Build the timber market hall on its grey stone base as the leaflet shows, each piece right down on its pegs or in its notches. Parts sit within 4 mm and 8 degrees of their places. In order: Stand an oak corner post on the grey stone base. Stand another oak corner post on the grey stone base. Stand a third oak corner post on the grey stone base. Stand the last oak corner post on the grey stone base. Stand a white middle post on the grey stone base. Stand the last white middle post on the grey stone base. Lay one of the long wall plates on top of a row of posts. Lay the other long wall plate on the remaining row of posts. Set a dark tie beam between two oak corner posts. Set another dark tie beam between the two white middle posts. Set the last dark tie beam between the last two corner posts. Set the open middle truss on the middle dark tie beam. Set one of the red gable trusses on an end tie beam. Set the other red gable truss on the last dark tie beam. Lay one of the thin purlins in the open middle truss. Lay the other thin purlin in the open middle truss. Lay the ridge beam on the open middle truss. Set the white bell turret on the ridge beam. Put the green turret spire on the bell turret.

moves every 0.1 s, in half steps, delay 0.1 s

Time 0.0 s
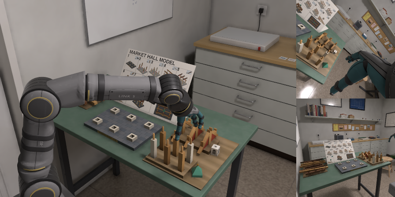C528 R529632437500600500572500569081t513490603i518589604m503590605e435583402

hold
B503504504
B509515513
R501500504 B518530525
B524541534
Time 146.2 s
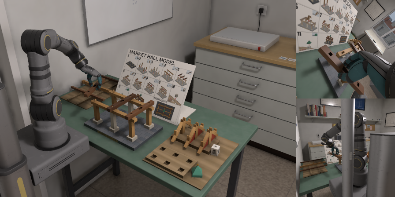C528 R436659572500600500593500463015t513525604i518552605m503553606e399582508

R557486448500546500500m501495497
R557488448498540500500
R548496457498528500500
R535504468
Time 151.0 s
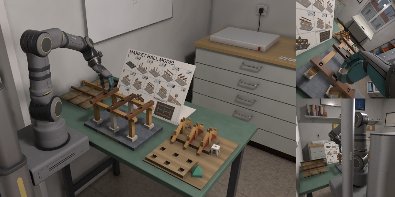C528 R453652559500600500578500438027t513520604i518559605m503559605e400582505

R629488446
R636506444
R639520442
R638526444
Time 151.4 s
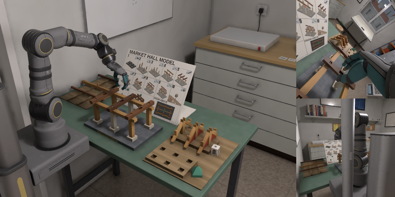C528 R471648551499600500578501438027t513520604i518559605m503559605e402582506

R638530444
R638530444
R639532442
R639532442
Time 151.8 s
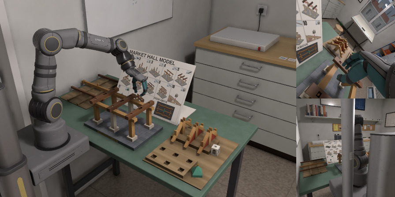C528 R492652543499600500578501438027t513519604i518559605m503559605e408584515

R639532442
R639532442
R638532444
R634534445
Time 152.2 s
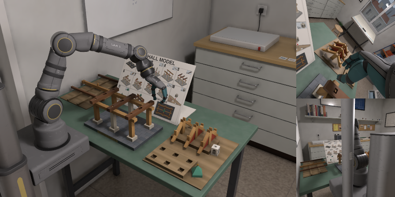C528 R514657534499600500578501437027t513519604i518559605m503559605e420589524

R620542452
R602550458
R571552473
R543548484
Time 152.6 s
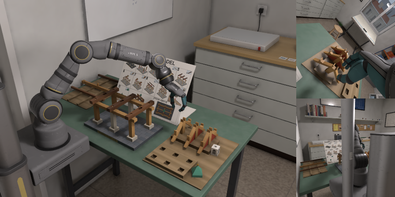C528 R533663526499600500578501438027t513519604i518559605m503559605e436599526

R520534495
hold
hold
hold
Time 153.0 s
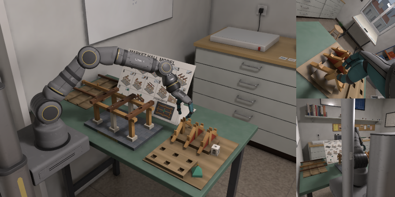C528 R538669523500600500578500438027t513519604i518559605m503559605e441604527

hold
hold
R500516502t500502500i500499500m500499500
R500534502500502500500t500507499i500496499m500498499
R500552502t500502500i500499500m500499500
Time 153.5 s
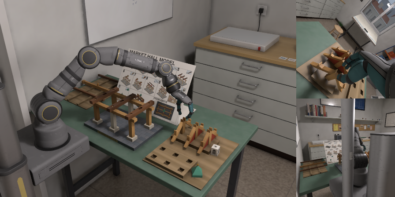C528 R538670524500600500578500438027t513520604i518559605m503559605e441604527

R500560502t500506499i500496500m500498500
R500552502t500501500i500501500m501500500
R500538500t500498500m500499500
Ri500501500
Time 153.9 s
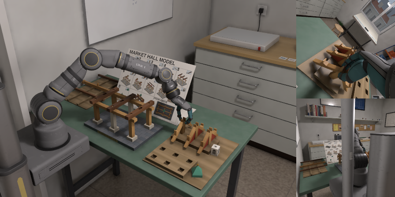C528 R538678524500600500578500437019t513525604i518556605m503557605e442606529

hold
hold
hold
R500502500t500502500i500498500m500498500
Rt500504500i500496500m500495500
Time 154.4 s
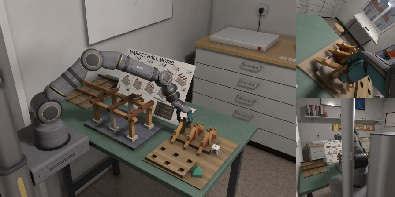C528 R538681524500600500578500437023t513522604i518557605m503557605e443607529

R500502500500498500500
Rt500503500i500496500m500495500
Rt500503500i500496500m500495500
R500500500t500503500i500496500m500495500
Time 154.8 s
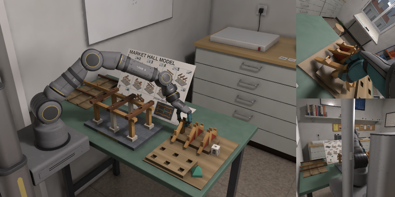C528 R538681524500600500578500437015t513525604i518553605m503552605e443607529

Rt500499500i500496500m500499500
R500498500t500501500i500499500m500499500
R500488500t500506499i500498499m500498499
R500474500t501511497i499496498m500497498
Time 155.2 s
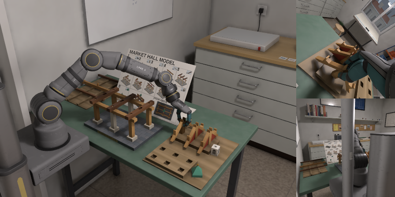C528 R538681524500600500578500438012t513525604i518550605m503550606e443607529

R500454500t501513496i499494498m500496498
R500434500i499493498
R498410501i500492497m501495498
R491388502i500492497
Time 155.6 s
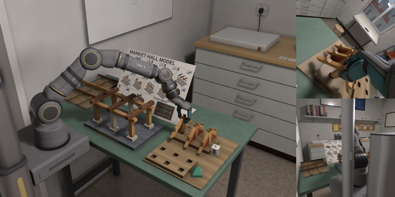C528 R538675524500600500578500438009t513528604i517550605m503549605e442605528

R471376507
R449374514
R420386521
R398404530
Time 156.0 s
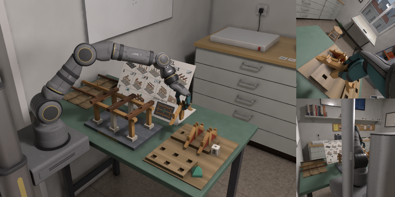C528 R535657525500600500578500438009t513527604i518549605m504549605e436599526

R380426533
R369444537
R362460539500502502500
R358472540
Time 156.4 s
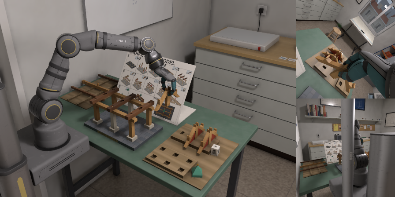C528 R518644530501600500578500438009t513527604i518549605m504549605e421589521

R358478540
R358482540
R358484540
R360486541
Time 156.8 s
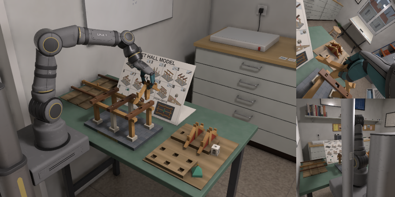C528 R499640535501600500578500437009t513527604i518549605m504549605e407583510

R373496536
R393510531
R427522521
R457528514
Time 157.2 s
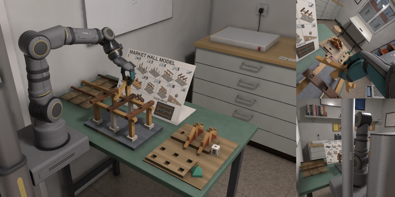C528 R478638541501600500578500437009t513527604i518549605m504549605e399582500

R480524507
R493518504
hold
hold
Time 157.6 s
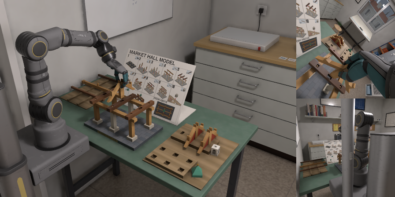C528 R470642543500600500578500437009t513527604i518549605m504549605e398582498

R500502500
hold
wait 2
R502504500500494500500
R502508500498490500500
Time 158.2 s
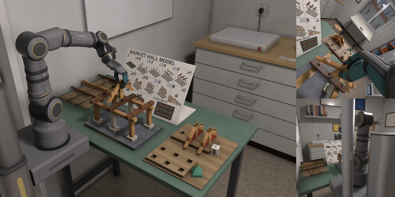C528 R470643543500600500578500437009t513527604i518549605m504549605e398582498

R502514500498490500500
R502516500
R502516500
R502516500
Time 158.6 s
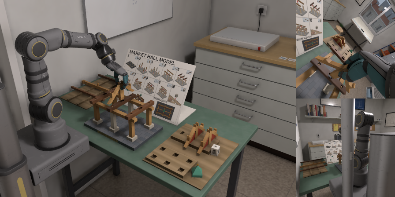C528 R470645543500600499580499441009t513527604i518549605m504549605e398582498

R502518500
R502520500
R502520500
R502516500
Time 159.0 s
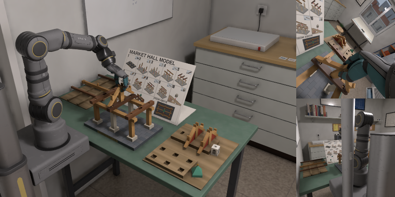C528 R470648543500600499581499441009t513527604i518549605m504549605e398582498

hold
hold
hold
Rt500509498i500495499m500496499
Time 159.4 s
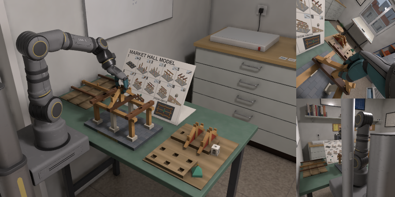C528 R470649543500600499581499441010t513527604i518550605m504549606e399582499

Rt500503500i500498500m500499500
Rt500499500i500501500m500501500
Rt500499500m500501500
Rt500498499i500502499m500502499
Rt500498500i500503500m500503500
Rt500496500i500504500m500504500
Rt500497500i500504500m500505500
Ri500503500m500504500
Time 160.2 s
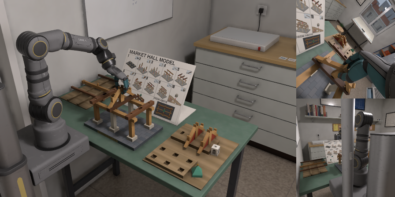C528 R470650543500600499581499441017t513524604i518553605m504553605e399582499

hold
hold
R502498500i500501500
R502496500
R502488500
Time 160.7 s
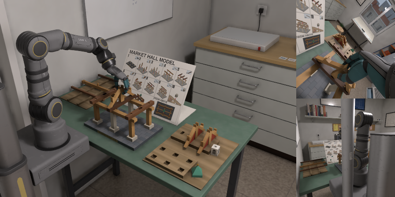C528 R470649543500600499581499441022t513522604i518556605m504557605e399582499

R502476500
R502456500
R504438499
R520434493
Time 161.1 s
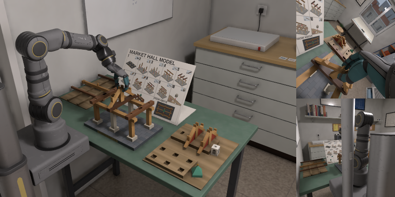C528 R470645543500600499581499441022t513522604i518557605m504557605e398582498

R538444487
R568470476
R593498468
R613520461
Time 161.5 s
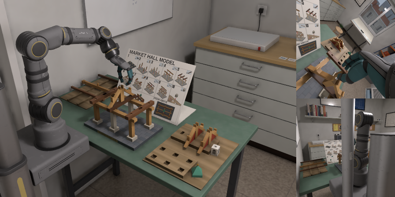C528 R476637541500600499581500441022t513522604i518557605m504557605e399582498

R623536455500502500500
R630544453
R632548451
R632548451500502498500
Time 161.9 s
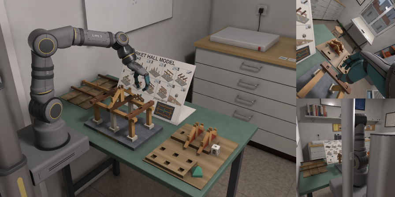C528 R495642534499600499580500440022t513522604i518557605m504557605e405582507

R632548451
R632548451
R632548451500502498500
R632548451500502498500
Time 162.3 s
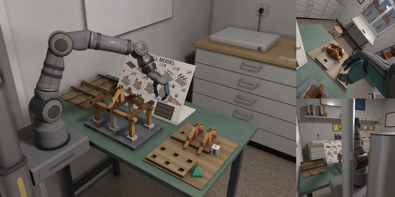C528 R515650527499600499580501439022t513522604i518557605m504557605e417587519

R632550451
R632550451503502497500
R630552453
R614556459502502499500
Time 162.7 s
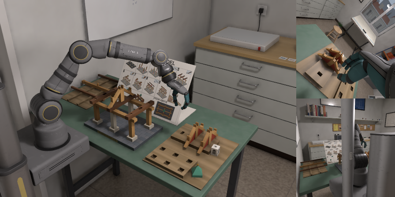C528 R536657519499600500579501438022t513522604i518557605m504557605e434597524

R593562466500502498500
R564560477
R536552487
R518534494
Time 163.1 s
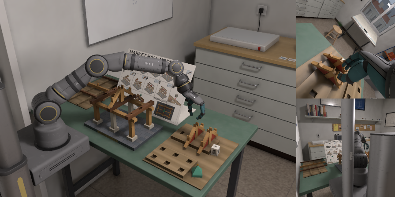C528 R549665514499600500578501438022t513522604i518557605m504557605e449611522

hold
hold
hold
hold
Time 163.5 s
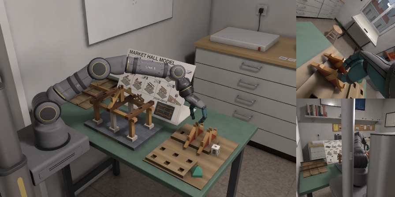C528 R551669514500600500578500438022t513522604i518557605m504557605e451614522

R498516501
R498532501
R498552501
R500560500
R500552500
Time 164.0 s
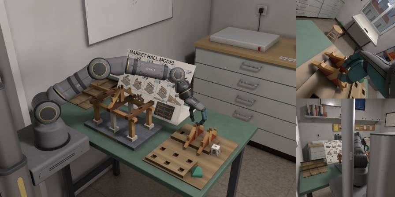C528 R551672514500600500578500438022t513522604i518557605m504557605e451614523

R500538500
hold
R500510502
hold
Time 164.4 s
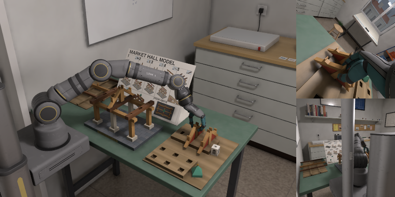C528 R551680514500600500578500438022t513522604i518557605m504557605e452617523

hold
R500500500
hold
Rt500502500i500498500m500497500
R500500500t500504500i500496500m500495500
Rm500495500
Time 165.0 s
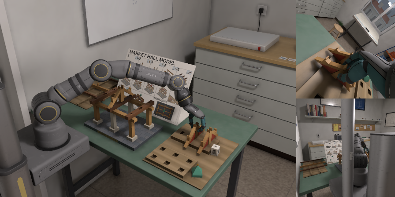C528 R551681514500600500578500438022t513522604i518557605m504557605e452617523

R500502500502500500500t500504500i500496500m500495500
Rt500503500i500496500m500495500
R500500500t500503500i500496500m500495500
Rt500498500i500496500m500500499
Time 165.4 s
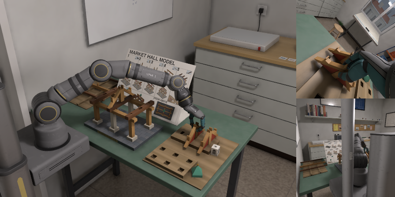C528 R551681514500600500578500438013t513526604i518552605m504551606e452617523

Rm500501499
R500498500t500505499i500499499m500497499
R500488500t501512497i499497498m500495499
R500474500t501515496i499495498m500494499
